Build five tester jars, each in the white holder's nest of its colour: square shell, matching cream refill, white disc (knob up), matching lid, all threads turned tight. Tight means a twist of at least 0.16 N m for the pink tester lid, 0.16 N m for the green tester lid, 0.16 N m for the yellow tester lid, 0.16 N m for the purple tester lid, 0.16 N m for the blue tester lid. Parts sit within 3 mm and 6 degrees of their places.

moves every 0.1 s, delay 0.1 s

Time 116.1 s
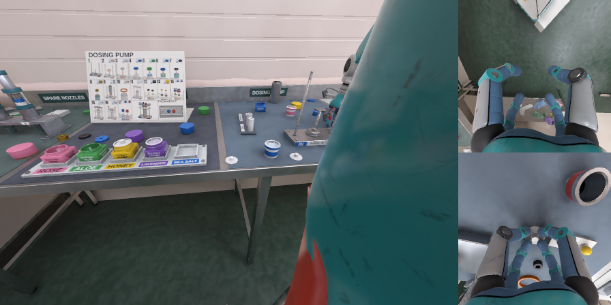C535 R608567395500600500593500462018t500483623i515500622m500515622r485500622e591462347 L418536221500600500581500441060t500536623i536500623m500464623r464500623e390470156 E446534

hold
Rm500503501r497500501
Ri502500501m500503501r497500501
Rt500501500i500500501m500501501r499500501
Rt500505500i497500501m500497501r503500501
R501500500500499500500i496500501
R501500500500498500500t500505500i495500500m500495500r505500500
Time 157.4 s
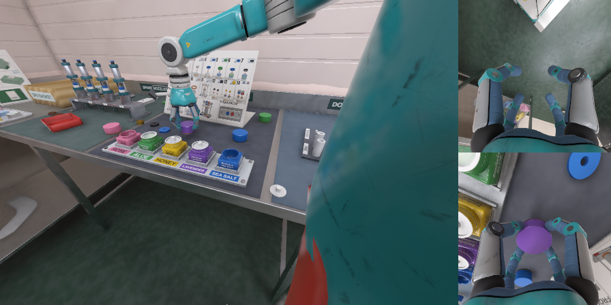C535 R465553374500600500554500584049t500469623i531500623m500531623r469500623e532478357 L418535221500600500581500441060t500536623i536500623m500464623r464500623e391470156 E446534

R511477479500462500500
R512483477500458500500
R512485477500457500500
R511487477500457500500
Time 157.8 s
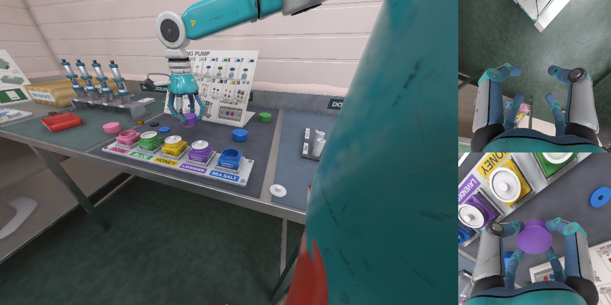C535 R470545364500600500498500600049t500469623i531500623m500531623r469500623e539472359 L418535221500600500581500441060t500536623i536500623m500464623r464500623e391470156 E446534

R511488477500456500500
R511488477500456499500
R511489478500456499500
R511489478500457500500
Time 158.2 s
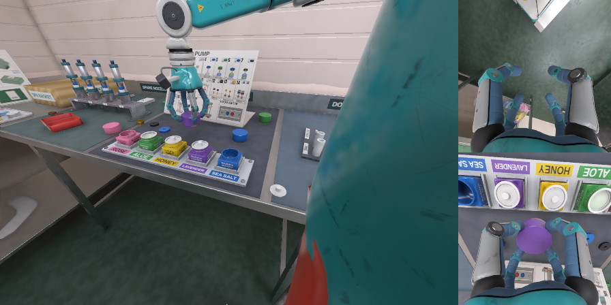C535 R474541355500600500437500578049t500469623i531500623m500531623r469500623e544469360 L418535221500600500581500441060t500536623i536500623m500464623r464500623e391470156 E446534

R512490477500457500500e509491500
R512491477500457499500e507491500 Le500499501
R511493478500457499500
R510501479499460499500
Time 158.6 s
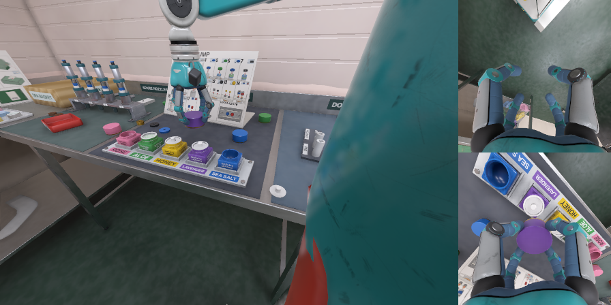C535 R479537345500600500403500525049t500469623i531500623m500531623r469500623e548466360 L418535221500600500581500441060t500536623i536500623m500464623r464500623e390470156 E446534

R509507482500464500500
R506516488500478500500
R503519495500491500500
R501514499
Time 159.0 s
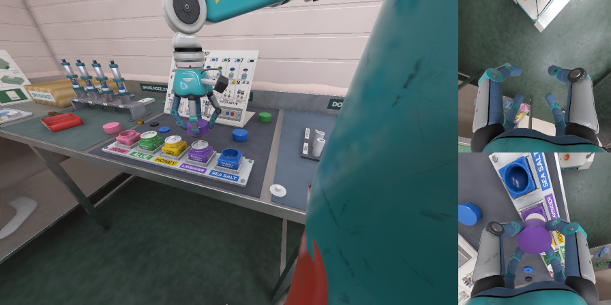C535 R482543340500600500400500490049t500469623i531500623m500531623r469500623e548468360 L418535221500600500581500441060t500536623i536500623m500464623r464500623e390470156 E446534

R500505500
hold
R501499499
hold
R501499500
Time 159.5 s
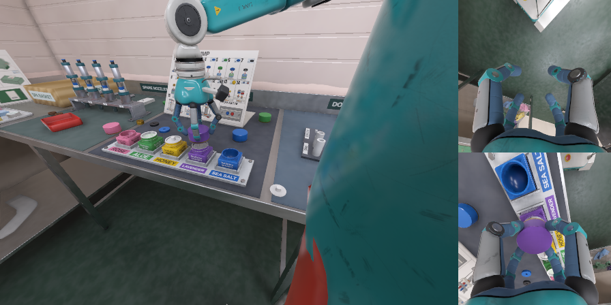C535 R482545340500600500401500490049t500469623i531500623m500531623r469500623e548469360 L418535221500600500581500441060t500536623i536500623m500464623r464500623e391470156 E446534

R500499500
R500502500
R500506499
R500508499
R500509499
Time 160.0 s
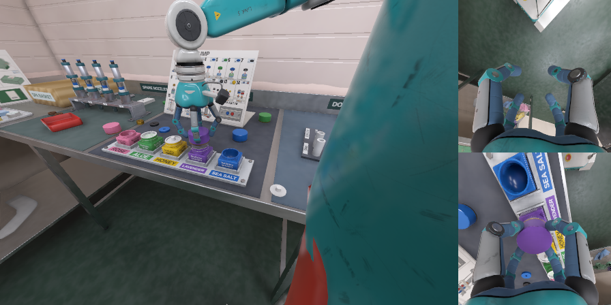C535 R481548340500600500401500490049t500469623i531500623m500531623r469500623e547471360 L418535221500600500581500441060t500536623i536500623m500464623r464500623e391470156 E446534

R501510499
R501510500
R500508500
R500506499
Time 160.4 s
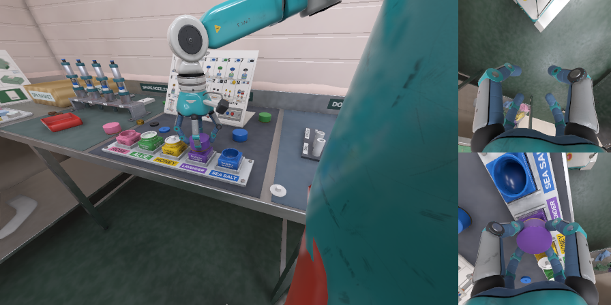C535 R481552340500600500400500490049t500469623i531500623m500531623r469500623e546473360 L418535221500600500581500441060t500536623i536500623m500464623r464500623e391470156 E446534

hold
hold
R501500500500516500500
R501500500500533500500
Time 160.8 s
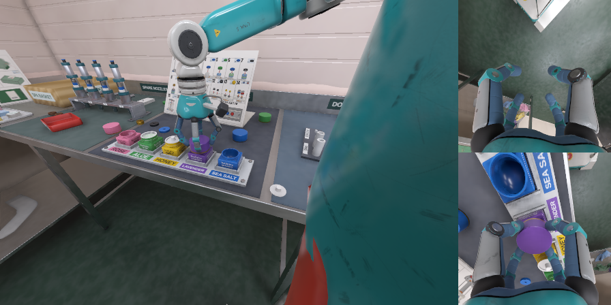C535 R481553340500600500400500499049t500469623i531500623m500531623r469500623e546474360 L418535221500600500581500441060t500536623i536500623m500464623r464500623e391470156 E446534

R501500500500545500500e500501500
R501500500500553501500
R501500499500557501500
R501500499500557500500
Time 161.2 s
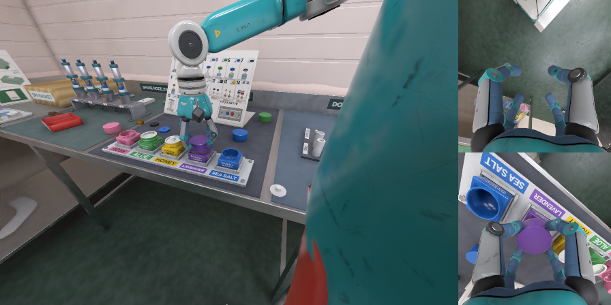C535 R481553340500600500425500566049t500469623i531500623m500531623r469500623e547475360 L418535221500600500581500441060t500536623i536500623m500464623r464500623e390470156 E446534

R501500500500558500500
R501500500500557500500
R501500499500558501500e502502500
R501500499500558501500
